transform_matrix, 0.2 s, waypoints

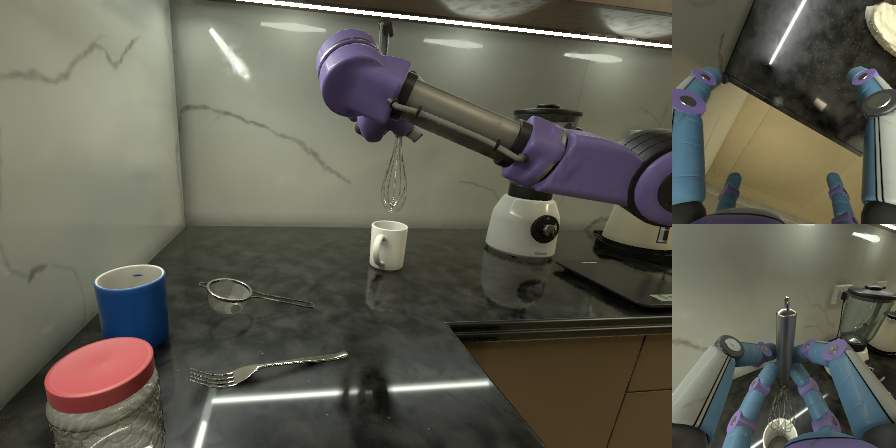R 585 -619 1116, -34 -93 -14, -66 34 -67, 23, tips 0 -22 177, 21 4 177, 3 20 177, -19 -4 176. L 736 258 1012, 0 0 -100, 0 -100 0, 195, tips 0 110 179, 110 0 179, 0 -110 179, -110 0 179. Camera 654 102 1083, 7 -96 -27, -100 -8 5
right matrix: -0.674 -0.657 -0.339 0.585 0.136 0.340 -0.931 -0.619 0.726 -0.673 -0.139 1.116; gripper: 0.023; thumb: 0.000 -0.022 0.177; index: 0.021 0.004 0.177; middle: 0.003 0.020 0.177; ring: -0.019 -0.004 0.176
left matrix: 1.000 0.000 0.000 0.736 0.000 -1.000 0.000 0.258 0.000 0.000 -1.000 1.012; gripper: 0.195; thumb: 0.000 0.110 0.179; index: 0.110 0.000 0.179; middle: 0.000 -0.110 0.179; ring: -0.110 0.000 0.179

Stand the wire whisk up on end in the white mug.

right matrix: -0.678 -0.653 -0.338 0.585 0.128 0.347 -0.929 -0.619 0.724 -0.673 -0.151 1.108; gripper: 0.007; thumb: 0.002 -0.007 0.168; index: 0.001 -0.013 0.164; middle: -0.013 -0.001 0.164; ring: 0.000 0.013 0.164
